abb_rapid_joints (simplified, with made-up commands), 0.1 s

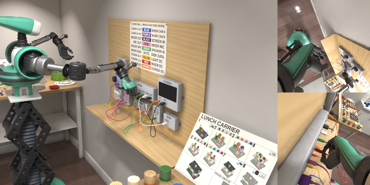R joints 82 53 -84 77 51 -89 124, 590 -424 209, 31 9 -95, -5 -99 -11, 0, tips 16 39 107, 19 52 108, 7 45 62, -10 43 56, -22 42 50. L joints -21 83 44 120 117 -75 134, 405 253 408, 35 -91 -21, -10 -25 96, 20, tips 15 -29 124, 21 -64 125, 4 -65 125, -12 -65 122, -28 -67 109. Torso joints 390. Base. Camera -300 -1935 737, 50 82 -28, 85 -52 1
T_ROB_R: MoveAbsJ [81.9,53.4,-84.0,76.8,50.6,-88.8,124.2], v10, fine, tool0;
T_ROB_R: g_MoveTo 0.0;
T_ROB_R: Set_thumb [16.3,38.7,107.0];
T_ROB_R: Set_index [19.0,51.7,108.4];
T_ROB_R: Set_middle [6.6,44.9,62.2];
T_ROB_R: Set_ring [-9.9,43.5,55.9];
T_ROB_R: Set_little [-22.4,41.8,50.3];
T_ROB_L: MoveAbsJ [-21.4,83.5,43.6,120.0,116.9,-75.0,133.8], v10, fine, tool0;
T_ROB_L: g_MoveTo 20.0;
T_ROB_L: Set_thumb [14.5,-29.2,124.0];
T_ROB_L: Set_index [21.0,-63.9,124.9];
T_ROB_L: Set_middle [4.1,-64.6,125.1];
T_ROB_L: Set_ring [-12.5,-64.6,121.7];
T_ROB_L: Set_little [-27.7,-67.4,109.2];
Set_torso [389.7];
Set_base [0.0,0.0,0.0];

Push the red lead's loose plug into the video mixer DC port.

T_ROB_R: MoveAbsJ [82.3,53.0,-83.6,76.2,50.5,-88.2,123.1], v60, fine, tool0;
T_ROB_R: g_MoveTo 0.2;
T_ROB_R: Set_thumb [21.3,62.3,89.4];
T_ROB_R: Set_index [24.6,30.1,89.9];
T_ROB_R: Set_middle [6.5,45.6,61.5];
T_ROB_R: Set_ring [-10.2,43.3,55.1];
T_ROB_R: Set_little [-21.5,42.2,50.7];
T_ROB_L: MoveAbsJ [-21.5,83.8,43.3,119.6,117.1,-74.8,133.6], v20, fine, tool0;
T_ROB_L: g_MoveTo 20.3;
T_ROB_L: Set_thumb [14.6,-29.0,124.0];
T_ROB_L: Set_index [21.0,-64.0,124.9];
T_ROB_L: Set_little [-27.6,-67.2,109.2];
Set_base [0.1,0.0,0.0];
